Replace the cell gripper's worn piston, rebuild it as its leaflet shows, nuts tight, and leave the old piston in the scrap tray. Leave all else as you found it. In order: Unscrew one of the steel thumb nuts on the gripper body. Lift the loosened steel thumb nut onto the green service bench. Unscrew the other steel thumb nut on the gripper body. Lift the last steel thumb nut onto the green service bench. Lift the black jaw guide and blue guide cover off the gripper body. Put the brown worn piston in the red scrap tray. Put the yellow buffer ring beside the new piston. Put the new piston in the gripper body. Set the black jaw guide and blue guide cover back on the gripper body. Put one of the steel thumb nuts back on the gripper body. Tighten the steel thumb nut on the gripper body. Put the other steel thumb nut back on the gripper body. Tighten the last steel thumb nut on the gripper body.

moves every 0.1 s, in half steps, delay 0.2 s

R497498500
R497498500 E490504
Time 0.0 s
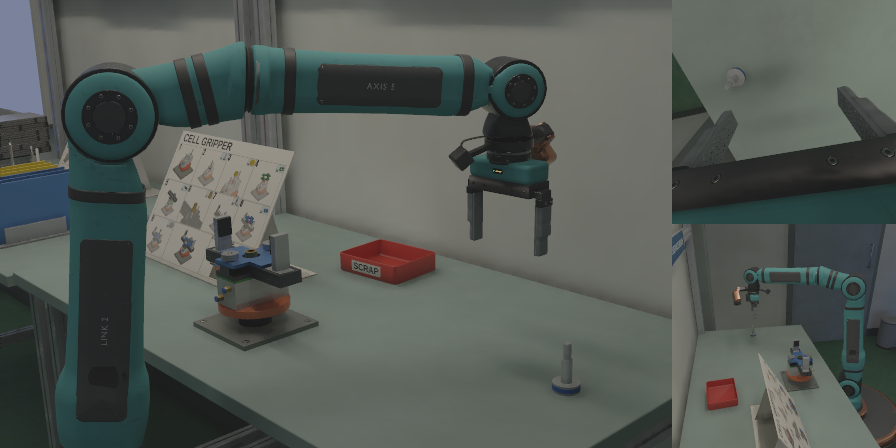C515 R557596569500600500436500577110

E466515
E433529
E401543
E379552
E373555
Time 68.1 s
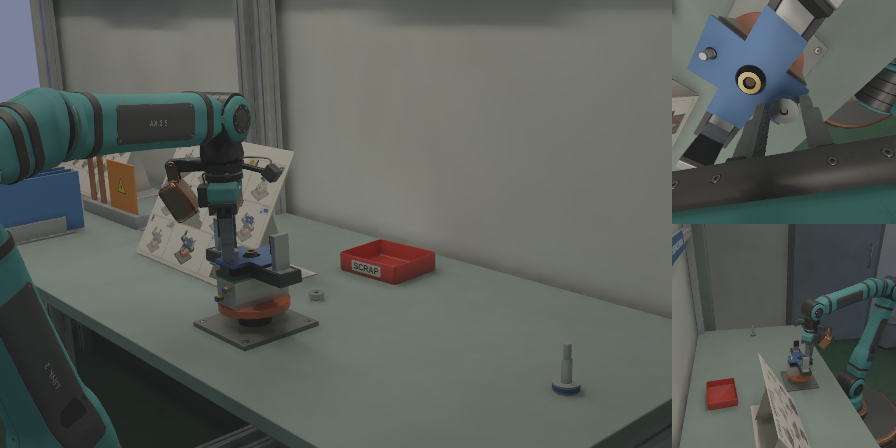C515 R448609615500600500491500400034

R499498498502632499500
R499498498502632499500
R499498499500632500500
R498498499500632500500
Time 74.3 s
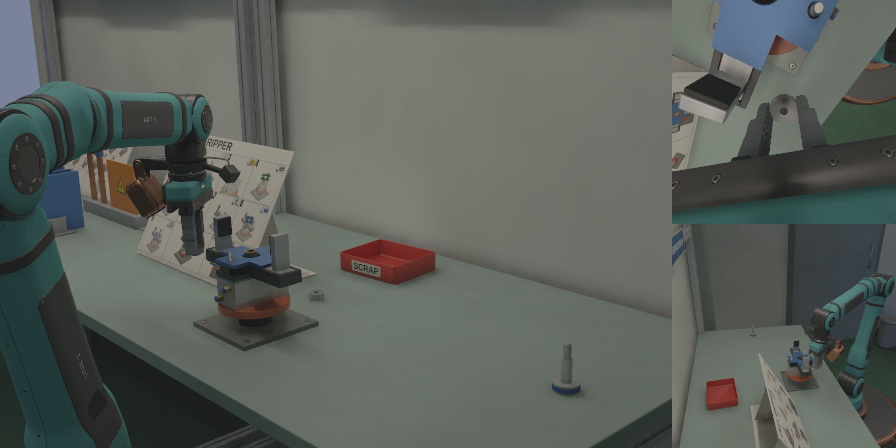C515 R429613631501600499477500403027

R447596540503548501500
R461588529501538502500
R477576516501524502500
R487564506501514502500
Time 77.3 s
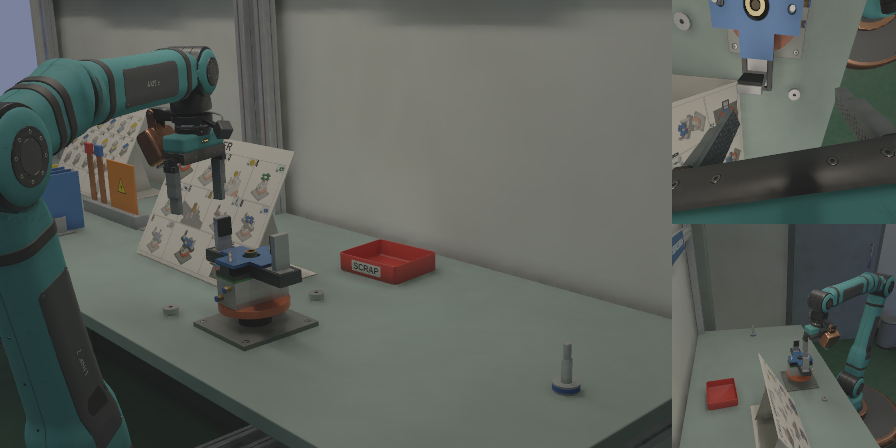C515 R436591632499600501452500412105

R582586460499440498500
R550596473499460496500
R522590485500480496500
R508578494
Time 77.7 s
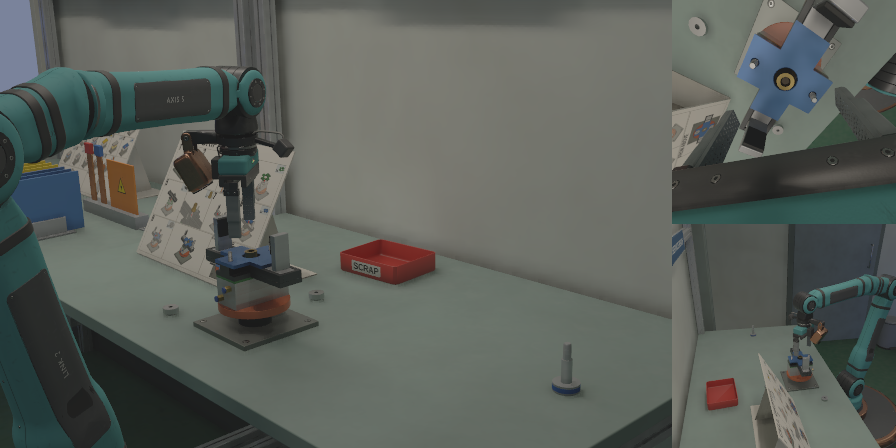C515 R454602623499600501492500400105

R502556496
R500538498
R500522498500500500500
R498512498500500500460
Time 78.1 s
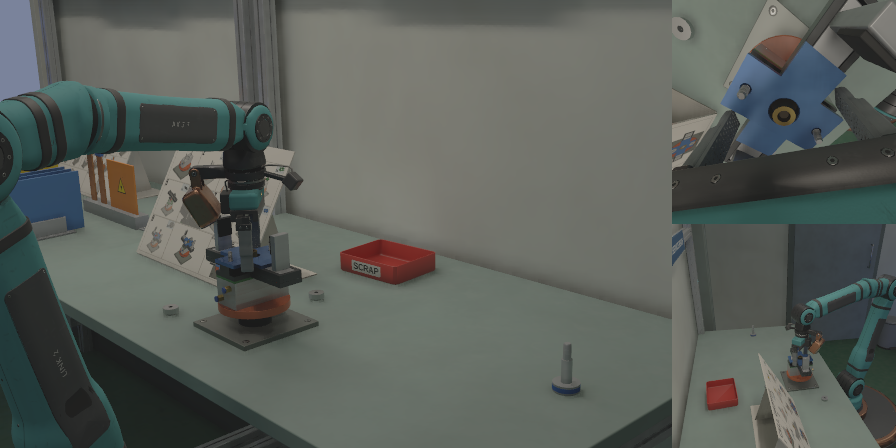C515 R456615622500600500497500400105

R498504500500500500460
R498500500500500500460
R500500498500500500490
R500500498500500500490
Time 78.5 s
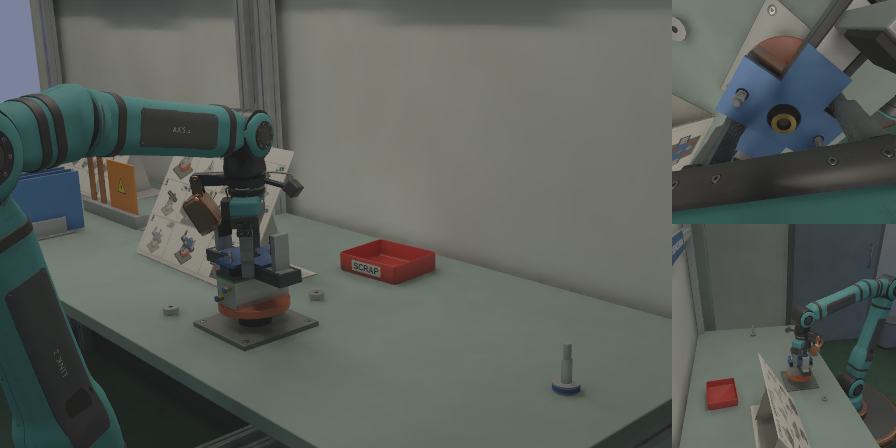C515 R456617622500600500497500400092

R500500498500500500490
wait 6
R498500500
R498492500
R498480500
R498460498
R498436498
R500422498
R500414498
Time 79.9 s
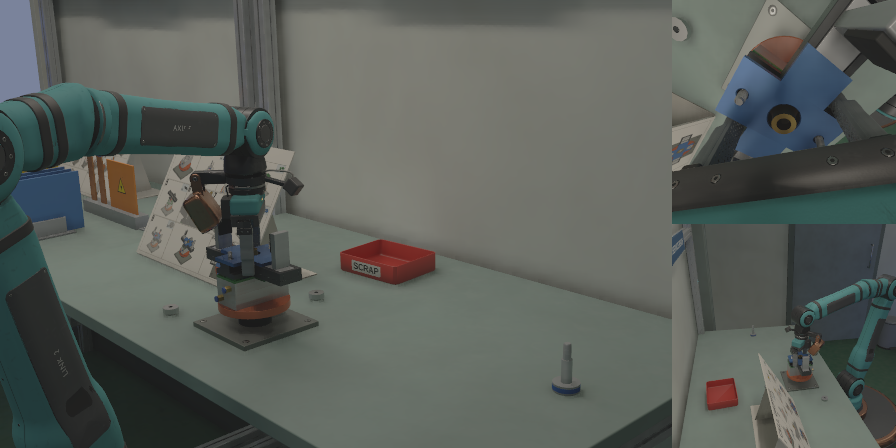C515 R456616622500600500497500400092

R510420498
R528430495
R558450490
R592470488
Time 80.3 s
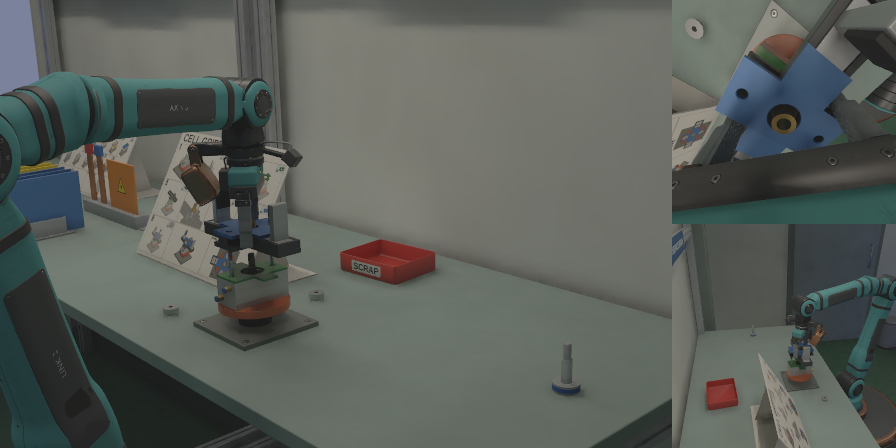C515 R456603622500600500497500400092

R614494483
R626514483
R626532481
R624546481
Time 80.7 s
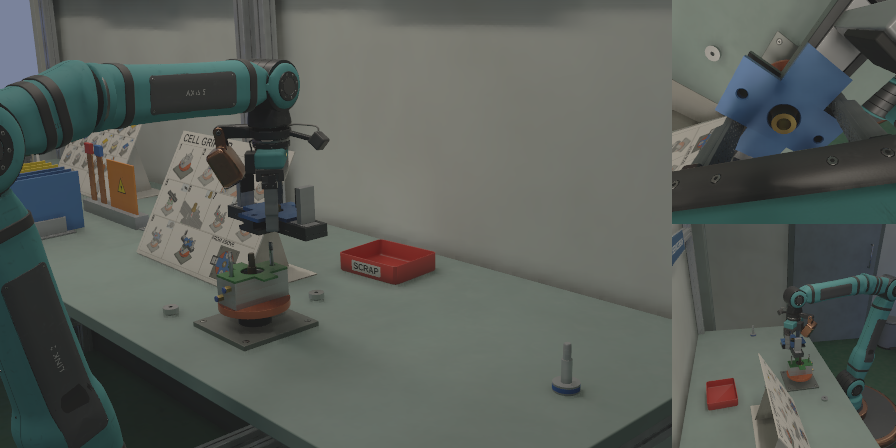C515 R470597620499600501497501400092

R616560481
R608574483
R594586486
R582598488
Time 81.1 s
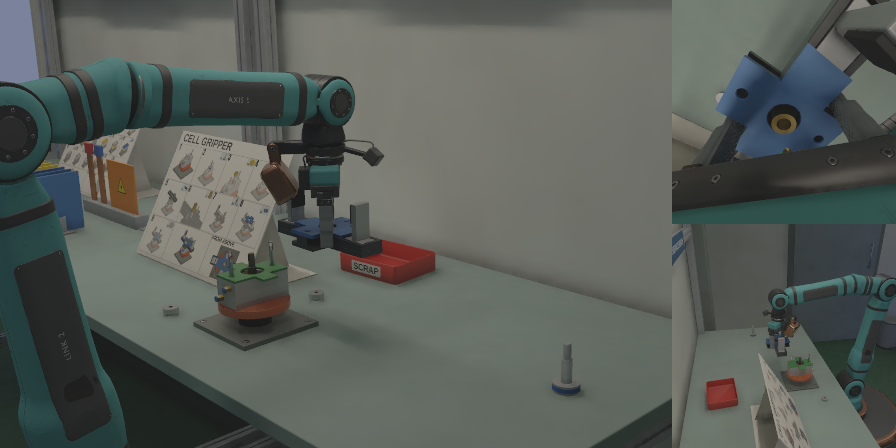C515 R492606618499600500497500400092

R564602488
R544602491
R526592495
R512580498
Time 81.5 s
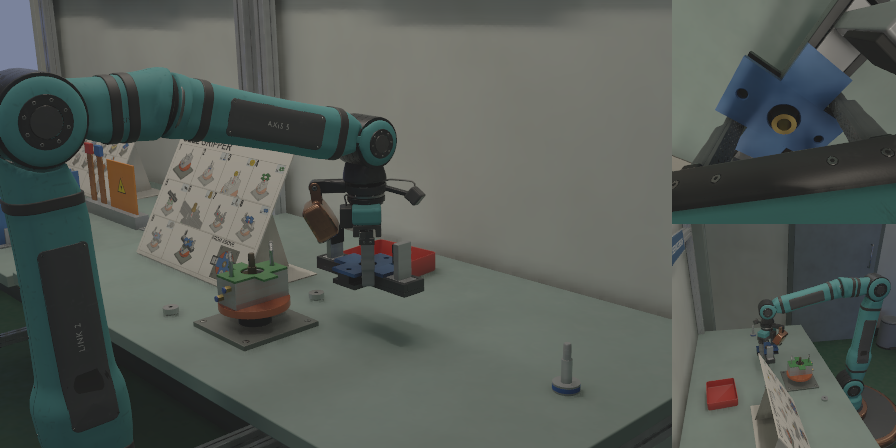C515 R508623615500600500497500400092

R504560498
R498540498
R498522498
R498508500
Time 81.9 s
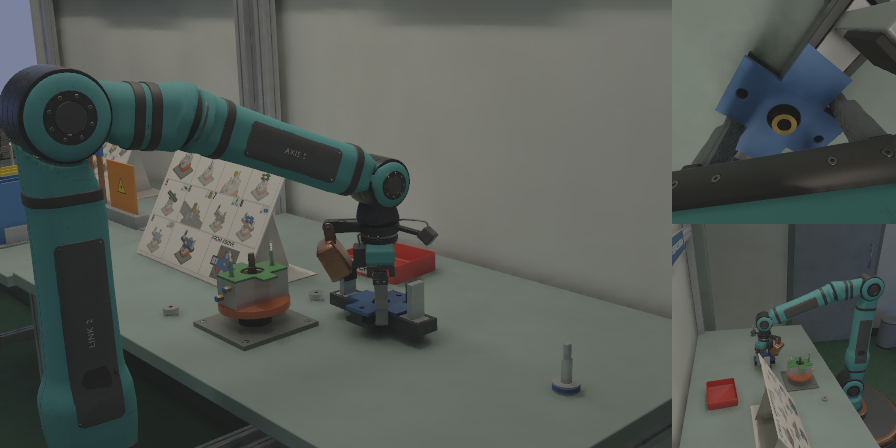C515 R511638615500600500497500400092

R498500500
hold
hold
R498500498500500500513
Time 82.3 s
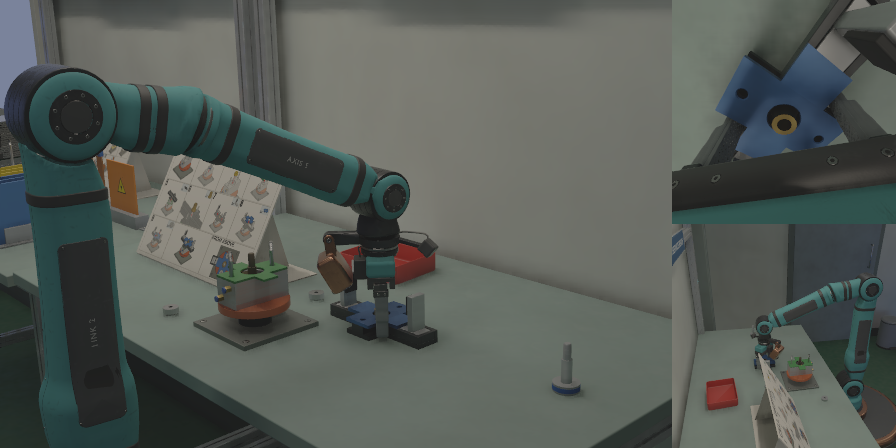C515 R511643615500600500497500400092

hold
hold
hold
hold
hold
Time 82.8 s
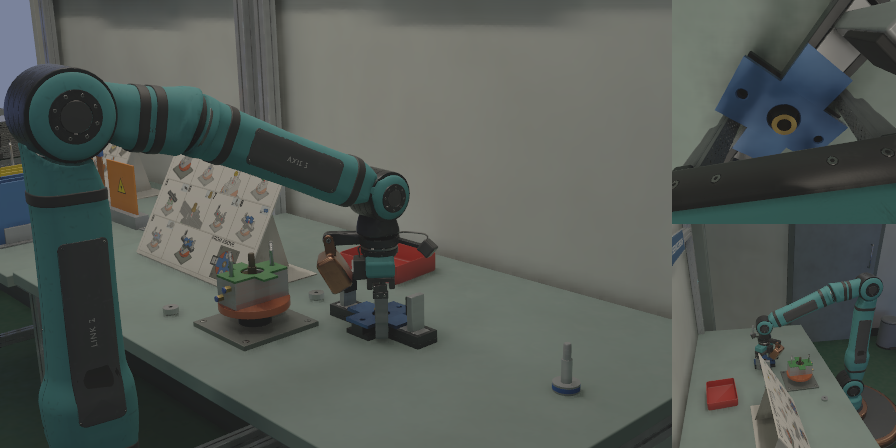C515 R511643615500600500497500400105

R498496500
R498482500
R498460500
R498422500
R492390500
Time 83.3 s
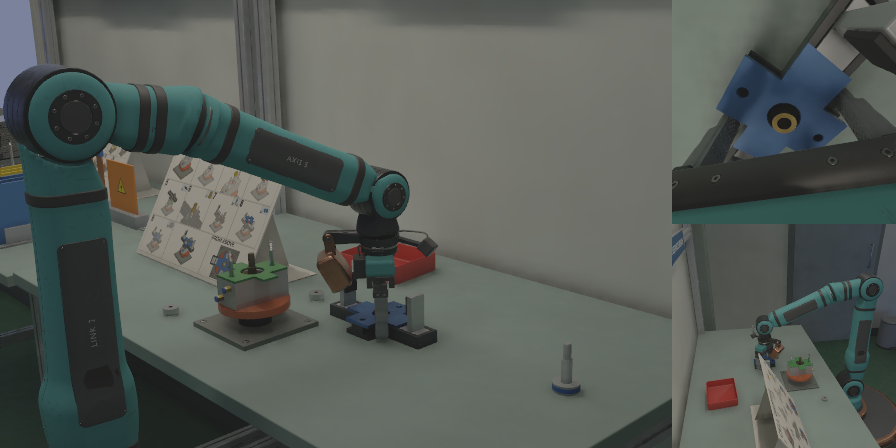C515 R511643615500600500497500400105

R474370503
R450368505
R420380510
R396398513500500500460
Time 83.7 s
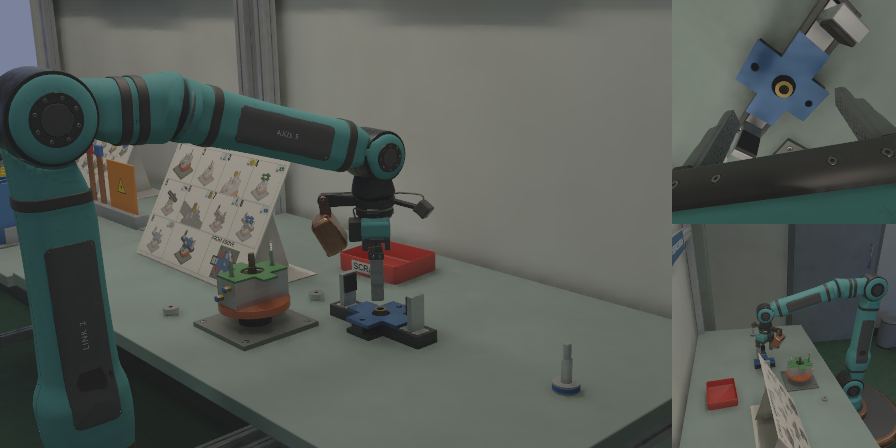C515 R509624615500600500497500400105

R378418515500500500460
R368434516500500500460
R360452518500500500460
R356468518500500502465
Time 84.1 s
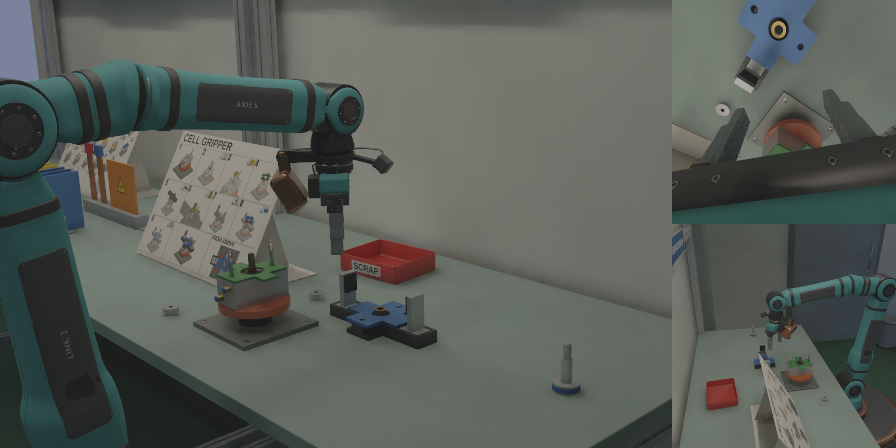C515 R491606618501600500497500400070

R360490518
R374510515
R404534511
R436552506
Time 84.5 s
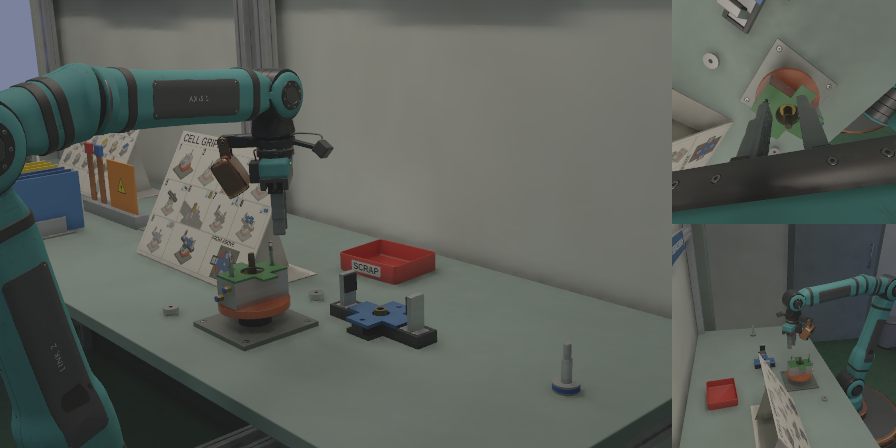C515 R467601621501600500497500400028

R468560503
R486560502
R496546500
R498532500
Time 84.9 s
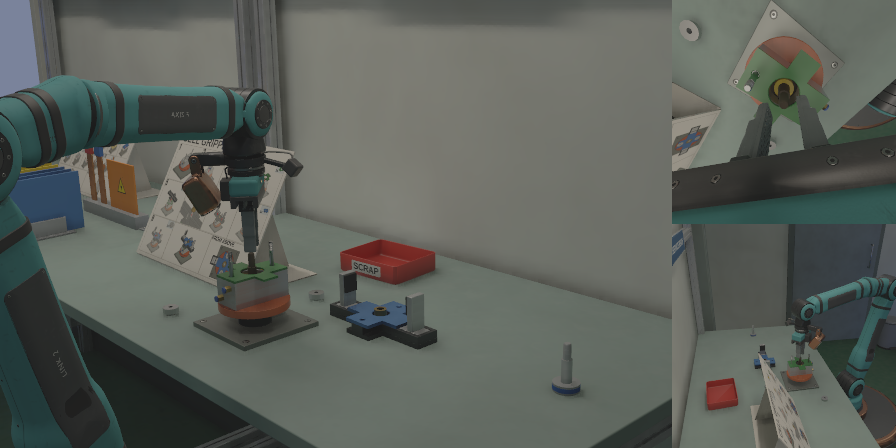C515 R456610622500600500497500400028

R498518498
R498508498500500500472
R498502498
hold
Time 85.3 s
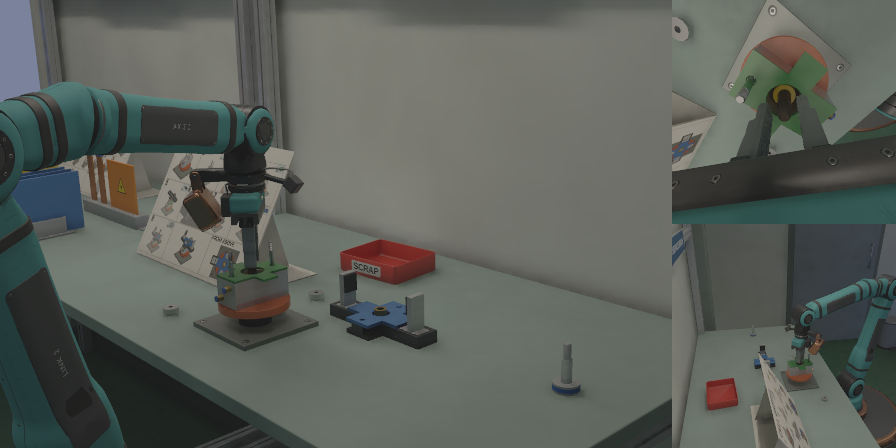C515 R456616622500600500497500400028

hold
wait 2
R498484498
R498466498
R498444498
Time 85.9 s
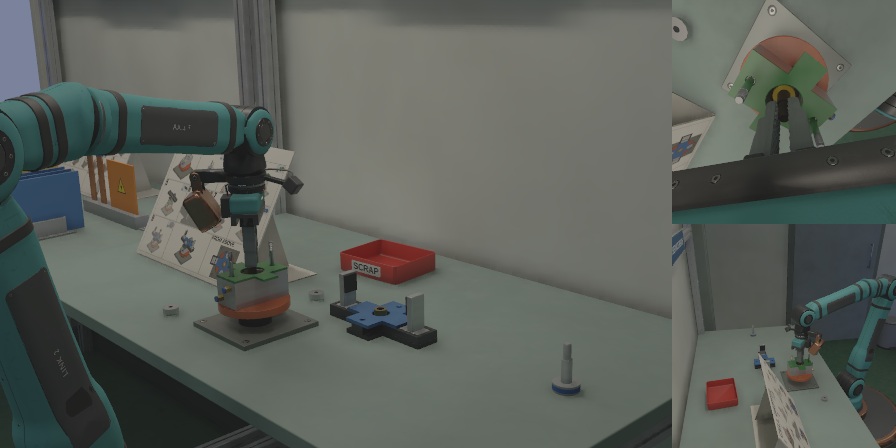C515 R456616622500600500497500400011

R500430500
R500420500
R502408502
R512388512
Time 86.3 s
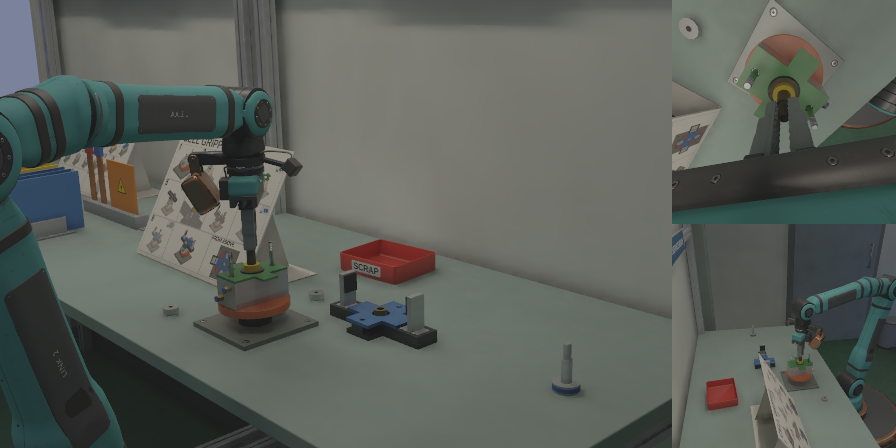C515 R456607622500600500497500400011

R529374527
R551376549
R572394570
R590422588
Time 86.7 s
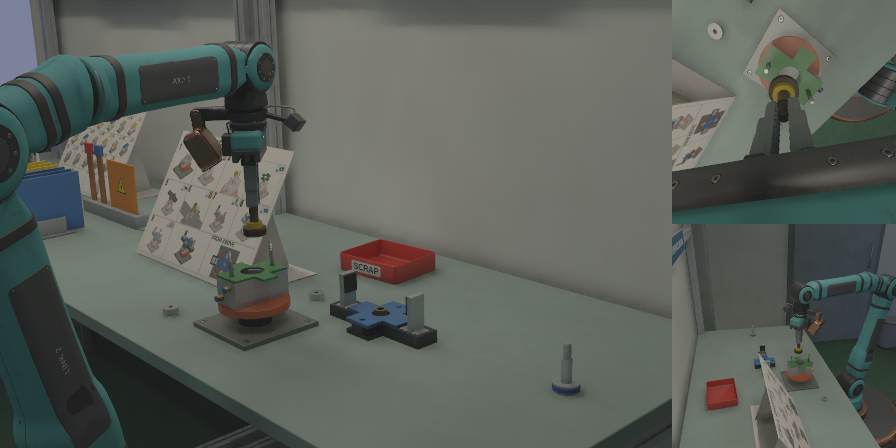C515 R459587625500600500497500400011

R601450599
R609480603
R609502605
R609522605
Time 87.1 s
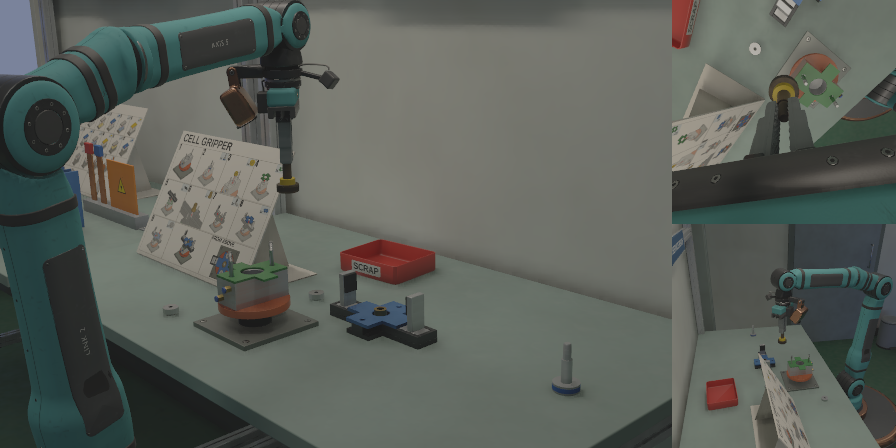C515 R475574641499600499497499400011

R607536603
R605550601
R601562597
R597578591
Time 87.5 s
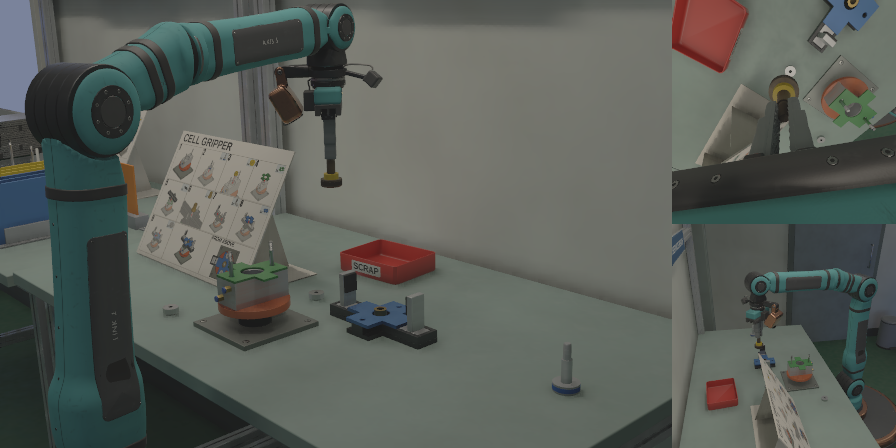C515 R494578659499600499497499400011

R590590586
R580604576
R570614566
R553616549
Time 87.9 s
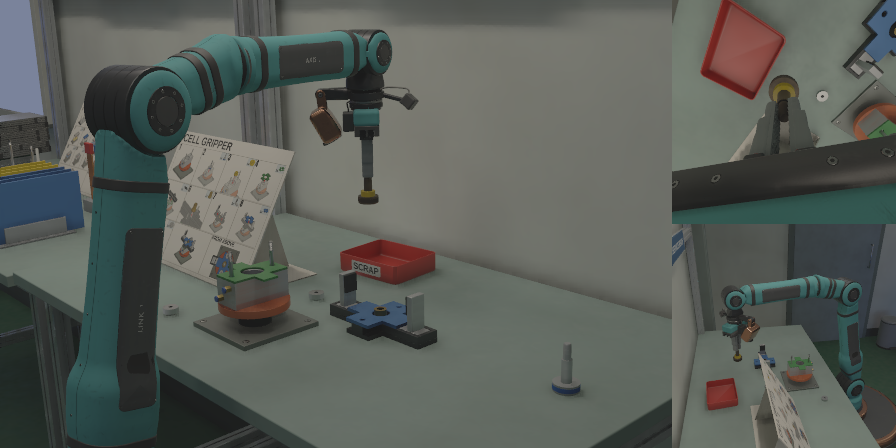C515 R509590674500600499497499400011

R537608533
R518584518
R506558506
R500528500
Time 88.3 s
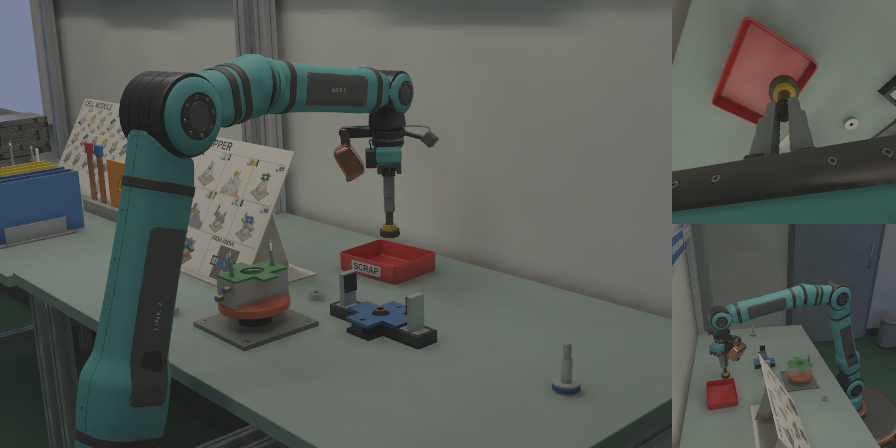C515 R520612684500600499497499400011

R500510498
hold
R500498498
hold
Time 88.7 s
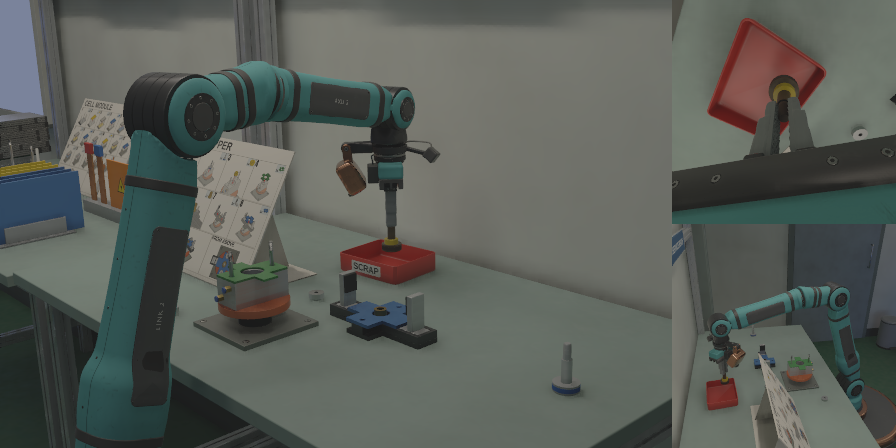C515 R521618685500600500497500400011

R500500498
R500516498
R500532498
R500548498
R498550498
R498544498
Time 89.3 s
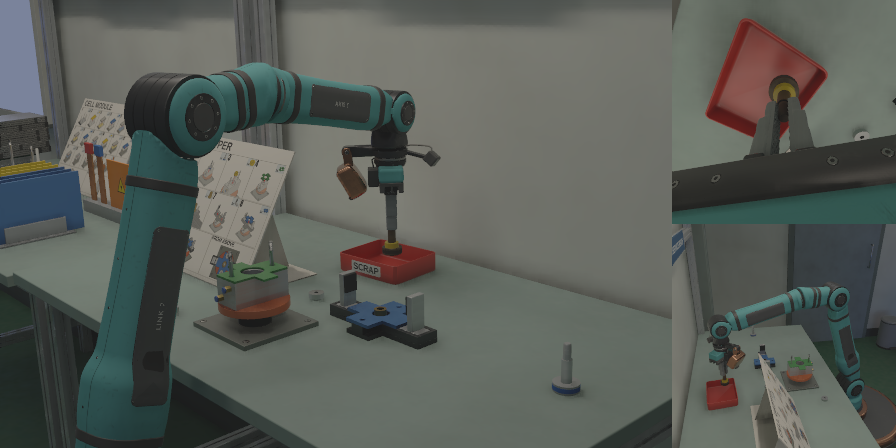C515 R521621685500600500497500400011

R498532498
R500518498
R500508498
hold
